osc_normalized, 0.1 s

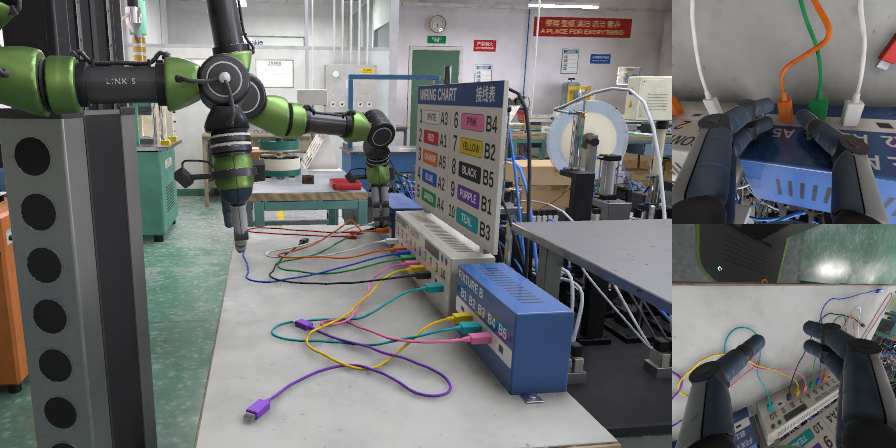R 221 -113 171, -12 48 -87, -36 79 49, 42, tips 0 -30 145, 12 29 147, -12 29 146. L 420 445 76, 9 -17 -98, -10 98 -18, 24, tips 0 22 146, 12 -19 147, -12 -19 146. Base. Camera 497 -981 383, -13 97 -22, 99 13 0

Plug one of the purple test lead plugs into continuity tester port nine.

[0.000, 0.000, 0.000, 0.000, 0.000, 0.000, 0.33, 0.000, 0.000, 0.000, 0.000, 0.000, 0.000, 0.000, 0.000, 0.000, -0.023, -0.028, 0.046, 0.014, 0.002, 0.013, 0.67, 0.000, -0.007, -0.001, 0.000, 0.000, 0.000, 0.000, 0.000, 0.000, 0.000, 0.000, 0.000]
